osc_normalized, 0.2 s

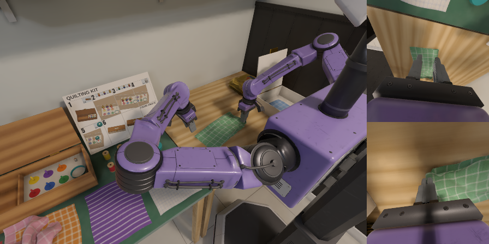R 419 -149 29, 0 2 -100, -10 99 2, 2. L 422 211 159, 2 -31 -95, 100 5 0, 30. Base. Camera -65 541 717, 64 -38 -67, -53 -85 -2

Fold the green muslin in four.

[0.000, 0.000, 0.000, 0.000, 0.000, 0.000, 0.94, 0.000, 0.000, 0.000, 0.000, 0.000, 0.000, 0.37, 0.000, 0.000, 0.000]
